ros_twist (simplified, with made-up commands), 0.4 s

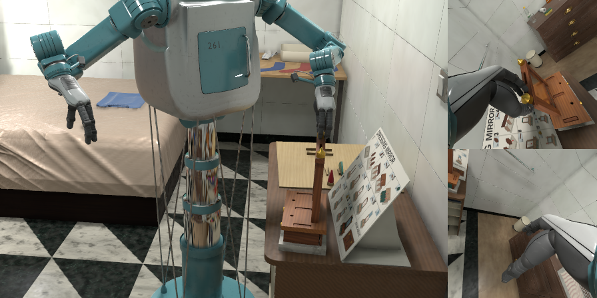R 189 -540 395, -1 1 -100, 100 -1 -1, 96, tips 15 -12 123, 21 106 124, 4 106 125. L 427 116 307, 2 -1 -100, -80 60 -3, 30, tips 15 -24 125, 24 -69 126, 7 -69 125. Base. Camera 1310 -1065 832, -69 62 -38, 66 75 1

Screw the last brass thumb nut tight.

right_twist: {linear: {x: 0.000, y: 0.000, z: 0.000}, angular: {x: 0.00, y: 0.00, z: 0.00}}
right_gripper: {position: 0.096}
right_thumb: {thumb_x: 0.000, thumb_y: 0.000, thumb_z: 0.000}
right_index: {index_x: 0.000, index_y: 0.000, index_z: 0.000}
right_middle: {middle_x: 0.000, middle_y: 0.000, middle_z: 0.000}
left_twist: {linear: {x: 0.001, y: -0.002, z: 0.000}, angular: {x: 0.00, y: -0.01, z: 1.58}}
left_gripper: {position: 0.030}
left_thumb: {thumb_x: 0.000, thumb_y: 0.000, thumb_z: 0.000}
left_index: {index_x: 0.000, index_y: 0.000, index_z: 0.000}
left_middle: {middle_x: 0.000, middle_y: 0.000, middle_z: 0.000}
cmd_vel: {linear: {x: 0.000, y: 0.000}, angular: {z: 0.000}}
